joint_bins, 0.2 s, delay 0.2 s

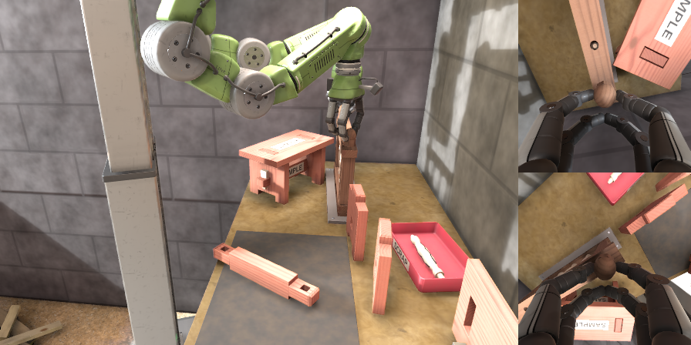R joints -18 -30 75 74 106 164 -92, 412 -92 234, 0 0 -100, -81 -59 0, 26, tips 18 -20 146, 18 22 146, -18 6 142, -18 -5 142. L joints -5 -3 68 46 122 146 91, 535 158 233, 0 0 -100, -81 59 0, 25, tips 18 21 146, 18 -21 146, -18 -6 141, -18 5 141. Torso joints 827. Base. Camera -31 -977 534, 22 90 -39, 97 -25 -2

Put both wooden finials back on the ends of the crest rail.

129 135 123 126 127 128 212 23 128 128 128 128 128 128 128 128 128 128 128 128 125 128 137 114 135 118 54 22 128 128 128 128 128 128 128 128 128 128 128 128 128 128 128 128
